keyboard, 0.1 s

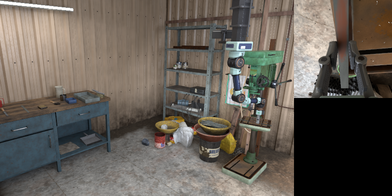R 1183 829 2146, 0 100 0, 58 1 81, 20. Base. Camera 874, 0 26 97, 100 0 0

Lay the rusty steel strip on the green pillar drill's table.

> d11 f4 w13 x20
